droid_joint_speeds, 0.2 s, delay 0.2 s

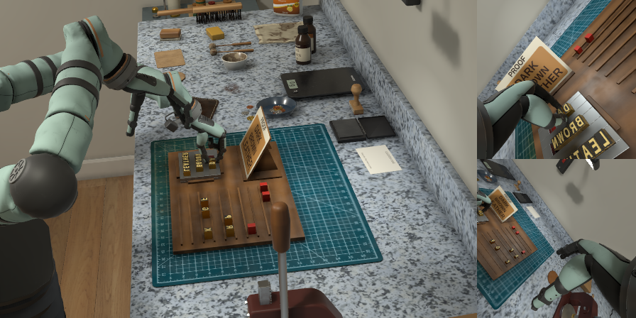R joints 115 83 -60 120 134 -115 103, 419 -206 327, 0 0 -100, 100 0 0, 81, tips 13 -10 103, 18 89 104, 3 90 105. L joints 79 53 -65 97 83 -85 80, 578 139 44, -8 2 -100, -99 14 8, 4, tips 12 -28 105, 13 -51 105, 6 -38 53. Torso joints 238. Base. Camera 260 -1457 952, 20 85 -49, 96 -27 -6

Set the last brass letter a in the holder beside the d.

[0.00, -0.01, 0.00, 0.00, 0.00, 0.00, 0.00, 0.00, 0.000, 0.000, 0.000, 0.000, 0.000, 0.000, 0.000, 0.000, 0.000, -0.01, 0.01, 0.00, 0.02, -0.04, 0.01, 0.01, 1.00, 0.001, 0.009, 0.005, 0.000, -0.005, 0.000, 0.000, 0.000, 0.000, 0.000, 0.000, 0.000, 0.00]
